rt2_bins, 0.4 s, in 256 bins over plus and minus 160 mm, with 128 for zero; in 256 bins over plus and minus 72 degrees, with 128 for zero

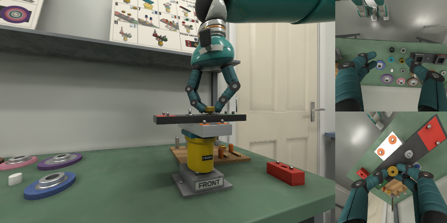R 396 -201 170, 0 0 -100, 69 72 0, 13, tips 0 -14 144, 12 19 146, -12 13 145. L 320 210 234, 0 -1 -100, 4 100 -1, 64, tips 0 41 145, 12 -40 147, -12 -40 147. Base. Head -18 0. Camera 184 -28 159, 95 -31 0, -31 -95 0

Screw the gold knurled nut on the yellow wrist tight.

0 128 130 128 128 128 44 255 128 128 128 128 128 128 128 128 128 128 128 128 128 128 128 126 128 128 128 128 128 128 128 128 128 128 128 128 128 128
